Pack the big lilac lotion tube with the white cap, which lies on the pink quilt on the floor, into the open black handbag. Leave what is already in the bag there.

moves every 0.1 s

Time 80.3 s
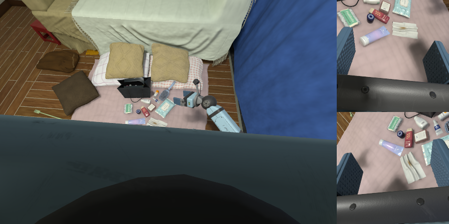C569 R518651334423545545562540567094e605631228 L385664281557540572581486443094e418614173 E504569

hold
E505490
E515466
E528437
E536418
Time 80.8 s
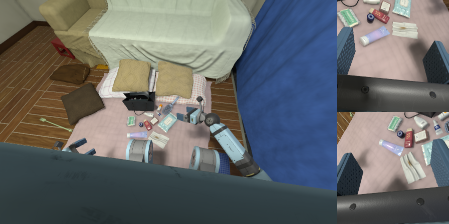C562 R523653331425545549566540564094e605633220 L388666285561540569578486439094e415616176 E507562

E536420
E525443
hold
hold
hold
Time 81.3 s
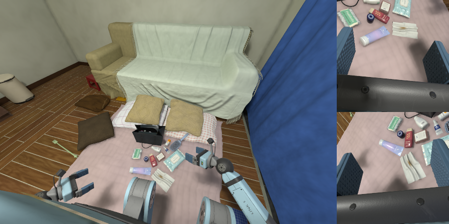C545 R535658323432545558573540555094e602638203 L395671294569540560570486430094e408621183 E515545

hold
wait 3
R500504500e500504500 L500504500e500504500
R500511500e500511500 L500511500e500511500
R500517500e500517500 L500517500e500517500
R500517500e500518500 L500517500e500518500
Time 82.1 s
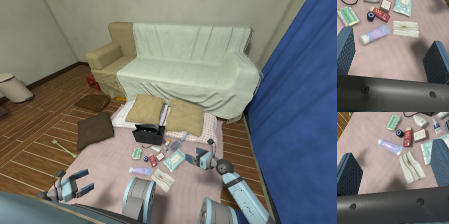C545 R535658323432545558573540555094e602638203 L395672294569540560570486430094e408621183 E515545

R500512500e500513500 L500512500e500513500
L500504500
hold
hold
hold
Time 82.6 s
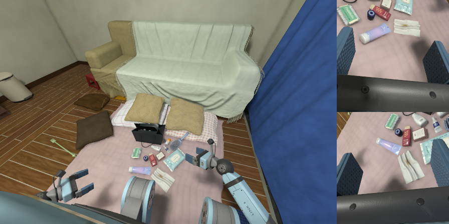C545 R535658323432545558573540555094e602638203 L395671294569540560570486430094e408621183 E515545

hold
hold
L502503501501501501500
L504507503502503504500
L508511506503506506500
L512516509505508509500
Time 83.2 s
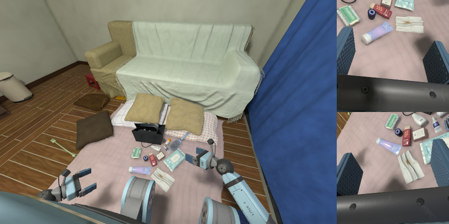C545 R535658323432545558573540555094e602638203 L398675296570543557566493425094e408622184 E515545

L515521510507511512500
L518526511508514515500
L521529513510517517500
L523532514512521519500
L525534515514524521500
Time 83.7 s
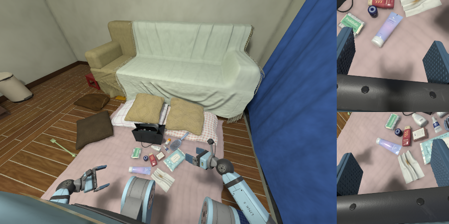C545 R535658323432545558573540555094e602638203 L409691303571555544535527410094e405627193 E515545

L525536514515527522500
L526537513517531524500
L525537513519535525500
L522537513520538524500e489509531
L519536512520541524500e491509532
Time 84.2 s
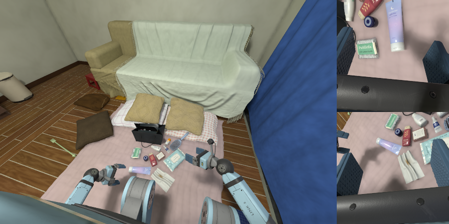C545 R535658323432545558573540555094e602638202 L423712311563574523459557429094e399633209 E515545

L516535511520543525500e490507532
L511533511521545524500e490506532
L506531512520547523500e491505532
L502528512519548523500e491503532
L497525513517549522500e490502532
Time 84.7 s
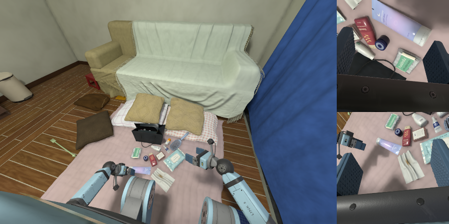C545 R535658323432545558573540555094e602638203 L427729317538592509408536515094e394636227 E515545

L493522513515548521500e491501530
L490519514513547520500e492500528
L488516514511545519500e492499527
L487514514509542517500e493498524
L485511514507538516500e494497522
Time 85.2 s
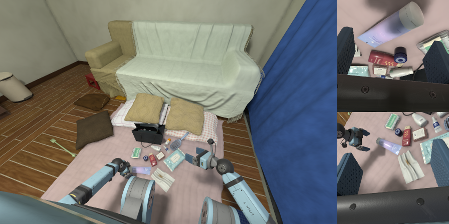C545 R535658323432545558573540555094e602638203 L421739325510599509449497586094e390635242 E515545

L485508514506534515500e494497519
L487506513505530513500e495497516
L488504510503525511500e496498513
L490502509502520509500e497498511
L493502506501514507500e498499508
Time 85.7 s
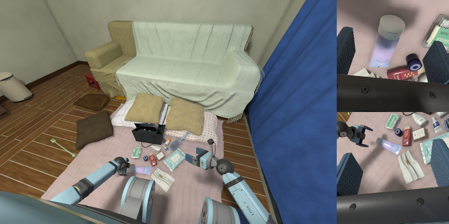C545 R535658323432545558573540555094e602638203 L414741331494599515498485599094e387634251 E515545

L496501505501509504500e499499505
L498501502
hold
hold
L500501500500500499479
L501506501500501495500
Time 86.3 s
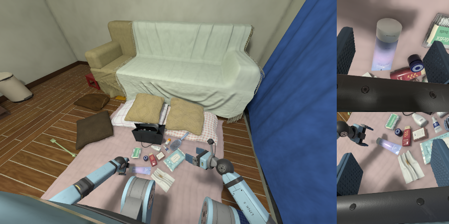C545 R535658323432545558573540555094e602638203 L414742332493598516504484599094e387634252 E515545

L503512502500502489500
L504517503499502485500
L504518503499502483500
L505518503499503482500
L505518503500503483500
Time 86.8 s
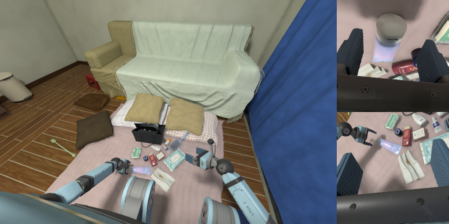C545 R535658323432545558573540555094e602638203 L416751333521597514504485599073e388634260 E515545

L505516503500502484500
L505515502500502486500
L504514502500502489500
L504513501500501492500
L504513502
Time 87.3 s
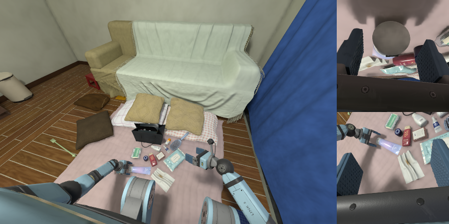C545 R535658323432545558573540555094e602638202 L417758335542590513504484599073e402636271 E515545

L504514501
L503509500
hold
hold
hold
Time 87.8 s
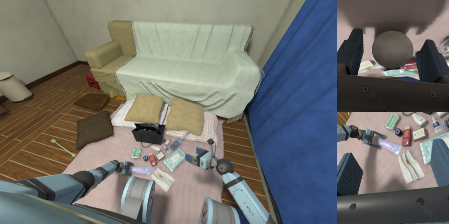C545 R535658323432545558573540555094e602638202 L419763335544589513503484599073e409635279 E515545

hold
L500500501500500499460
L500500501500500499460
L501500500500500500460
L500500499500500501460
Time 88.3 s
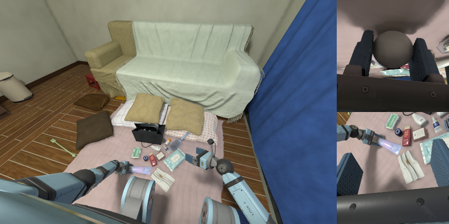C545 R535658323432545558573540555094e602638203 L419763335545588513503484599048e410635280 E515545

L500500499500500500490
L500500500500500500490
L500498501500500500490
L499490502
L500480501
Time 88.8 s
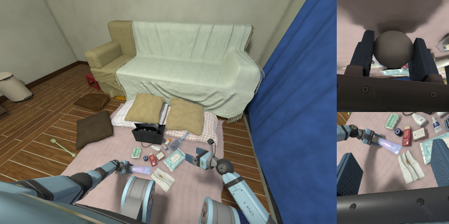C545 R535658323432545558573540555094e602638202 L419762335544589513503484599048e406636275 E515545

L501470501500502500500
L503459504502504501500
L505453508504506503500
L506452510506510505500
L507456512508513507500e465482496
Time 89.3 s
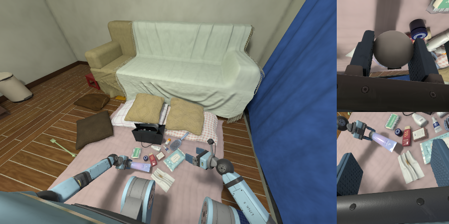C545 R535658323432545558573540555094e602638203 L421742338540590514512480597048e383631260 E515545

L508460513509514508500e472484501
L508464514508515508500
L508466516508515507500
L509467518509514507500
L511468519509514508500
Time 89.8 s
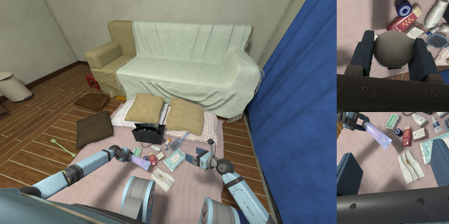C545 R535658323432545558573540555094e602638202 L425720346529593520544468584048e371623263 E515545

L511468520509514508500
L512469521508514508500
L513470522508514508500
L514471524509514508500
L515472525509514508500e504498516
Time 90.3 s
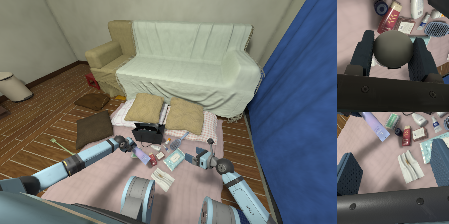C545 R535658323432545558573540555094e602638202 L432703358520594529570466563048e369619271 E515545

L516473527508514508500
L516474527508513508500
L516475528509513508500
L518477529509514508500
L519479530508514508500
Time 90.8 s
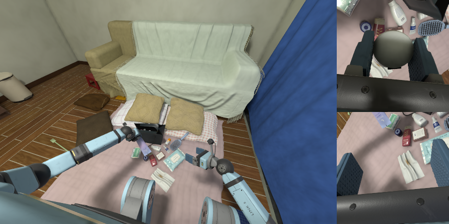C545 R535658323432545558573540555094e602638202 L441689374514591540589471536048e373618282 E515545

L519480530508514508500
L519481531509514508500
L520482532509514508500
L521484533508514508500
L521486533508514508500e520498523
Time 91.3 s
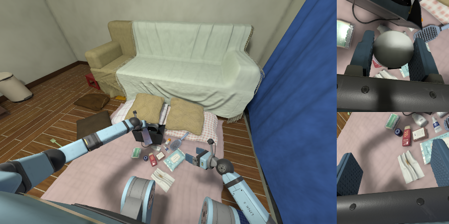C545 R535658323432545558573540555094e602638202 L452680391512585551598483507048e381615296 E515545

L522488533509514508500
L520490532509513508500
L518492528507512507500
L513494520505508505500
L507497510
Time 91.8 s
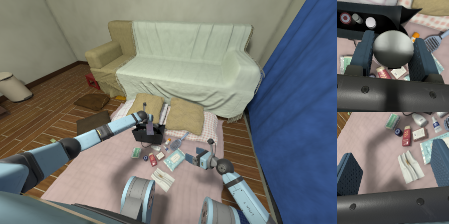C545 R535658323432545558573540555094e602638202 L462675407513579560598497483048e392613307 E515545

hold
L500499499500500500500
L499499499
L500499507501501500500
L503498522504502500500
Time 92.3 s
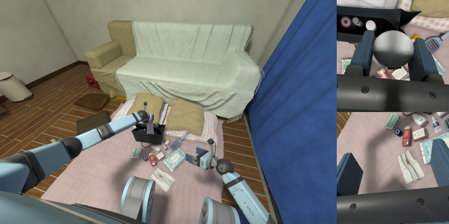C545 R535658323432545558573540555094e602638202 L463675409513578561598498482048e393613308 E515545

L504500531508503499500
L504506531512504498500
L502516523511504498500
L501524512507503499500
L500529502504501500500
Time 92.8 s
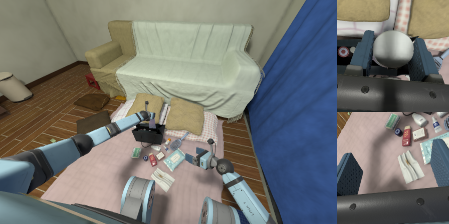C545 R535658323432545558573540555094e602638202 L464681422519567572597499475048e403614312 E515545

L498532496502499499500
L497533494501498498500
L497533492501498498500
L497533492501498499500
L497533493501498499500
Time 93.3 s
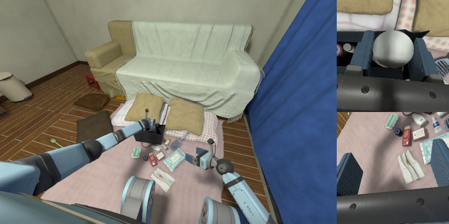C545 R535658323432545558573540555094e602638202 L463699419519564574597497477048e414620308 E515545

L498531493501498498500
L499529493501498498500
L499525494501498498500
L499520496
L497514499500498500500
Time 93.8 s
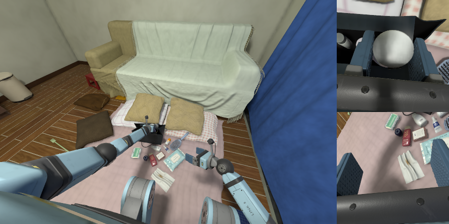C545 R535658323432545558573540555094e602638202 L462714416519562576598494480048e431623306 E515545

L497511500
L502510496500500499500
L505506495
hold
hold
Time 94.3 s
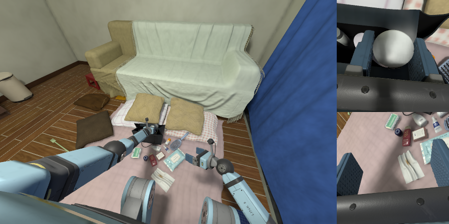C545 R535658323432545558573540555094e602638202 L463719415519562576598493481048e440622308 E515545

L500499501
hold
hold
L500500500500500500511
hold
hold
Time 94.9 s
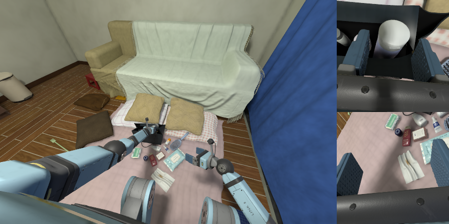C545 R535658323432545558573540555094e602638203 L463718415519562576598493481059e440621308 E515545

hold
L495497503500499501500
L494492504
L501491499
L505492495500501499500
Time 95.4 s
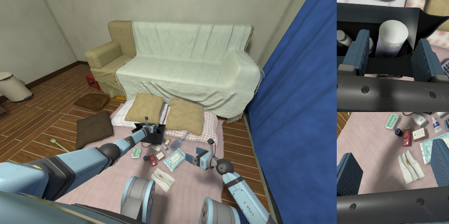C545 R535658323432545558573540555094e602638203 L462716416518562576598494482059e433624306 E515545

L502488496
L499480495e458501493
L499472491e449499492
L497464486e446497489
L496460482
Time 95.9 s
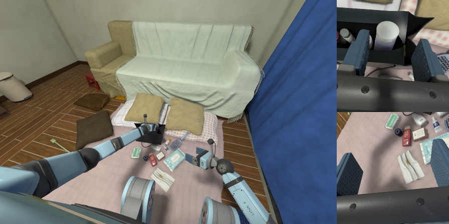C545 R535658323432545558573540555094e602638202 L461701410518562576598494481059e410625300 E515545

L495459481
L495462481
L495467483
L496475488
L497487495
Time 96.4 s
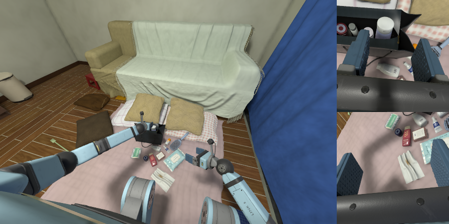C545 R535658323432545558573540555094e602638203 L459684401519562576598494481059e390621294 E515545

L498495500
hold
hold
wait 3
L501500501
hold
